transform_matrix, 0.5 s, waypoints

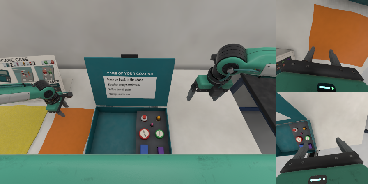R 427 -274 322, 1 0 -100, 0 -100 0, 100. L 490 441 86, 0 -1 -100, -100 1 0, 51. Base. Head 0 54. Camera 127 -1 787, 58 0 -82, 0 -100 0
right matrix: 1.000 0.000 0.011 0.427 0.000 -1.000 -0.004 -0.274 0.011 0.004 -1.000 0.322; gripper: 0.100
left matrix: -0.007 -1.000 -0.002 0.490 -1.000 0.007 -0.005 0.441 0.005 0.002 -1.000 0.086; gripper: 0.051
base: 0.000 0.000 0.000
head: -0.002 0.951

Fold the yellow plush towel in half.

left matrix: -0.007 -1.000 -0.003 0.490 -1.000 0.007 -0.005 0.441 0.005 0.003 -1.000 0.086
base: -0.012 0.056 0.000
